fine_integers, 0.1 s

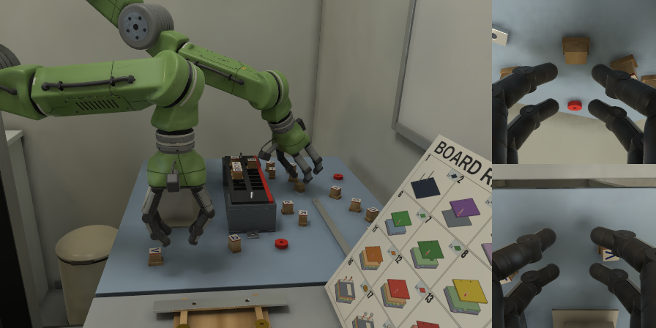R 366 -264 76, 0 -3 -100, -100 -1 0, 29, tips 18 -22 146, 18 22 147, -18 22 147, -18 -22 147. L 663 56 51, 45 24 -86, -46 89 0, 28, tips 18 22 147, 18 -22 147, -18 -22 146, -18 22 147. Base. Camera 405 -883 434, 11 93 -36, 99 -11 2
36643,-26387,7564,22228,-21955,288,2855,1842,-2236,14627,1842,2219,14670,-1842,2201,14663,-1842,-2213,14667,66259,5619,5107,-6245,25462,1722,2808,1842,2213,14671,1842,-2196,14651,-1842,-2176,14640,-1842,2175,14690,0,0,0

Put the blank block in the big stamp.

32999,-26108,6164,22151,-20722,1585,2837,1842,-2244,14626,1842,2228,14665,-1842,2152,14595,-1842,-2202,14672,66274,5621,5099,-6239,25467,1731,2819,1842,2219,14670,1842,-2204,14647,-1842,-2203,14648,-1842,2169,14643,13,1,0
